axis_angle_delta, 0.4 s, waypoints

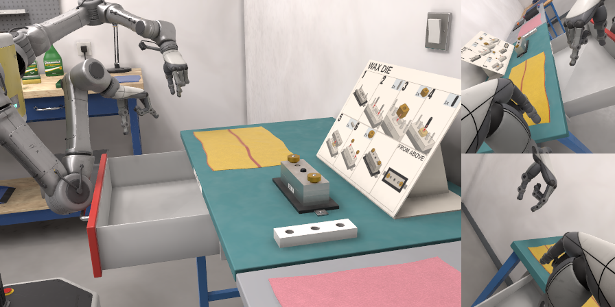R 488 -32 933, 22 12 -97, 84 48 25, 72, tips 9 -10 133, 16 108 135, 7 47 81, -11 43 72. L 618 172 983, 0 0 -100, -33 94 0, 24, tips 14 -23 134, 16 -79 136, 7 -47 80, -11 -44 71. Base. Camera 497 -1496 1278, 17 94 -31, 98 -20 -4

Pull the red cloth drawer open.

right position: 0.0 0.0 0.0; gripper: 7.2; thumb: 0.0 0.0 0.0; index: 0.1 0.4 -0.1; middle: 0.0 0.0 0.0; ring: 0.0 0.0 0.0
left position: 0.0 0.0 0.0; rotation: 0.95 -0.29 -0.08 0.1; gripper: 2.4; thumb: 0.0 0.0 0.0; index: 0.0 0.0 0.0; middle: 0.0 0.0 0.0; ring: 0.0 0.0 0.0
base: 0.5 0.9 0.0
